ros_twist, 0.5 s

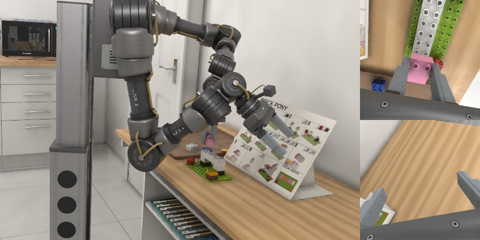R 502 -346 252, 75 -22 -63, -42 -89 -19, 110. L 367 117 111, 0 1 -100, -92 -38 0, 30. Base. Camera 112 -1443 566, 9 97 -24, 99 -7 7

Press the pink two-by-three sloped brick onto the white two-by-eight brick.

right_twist: {linear: {x: 0.000, y: 0.000, z: 0.000}, angular: {x: 0.00, y: 0.00, z: 0.00}}
right_gripper: {position: 0.110}
left_twist: {linear: {x: 0.000, y: 0.000, z: -0.004}, angular: {x: 0.00, y: 0.00, z: 0.00}}
left_gripper: {position: 0.000}
cmd_vel: {linear: {x: 0.000, y: 0.000}, angular: {z: 0.000}}
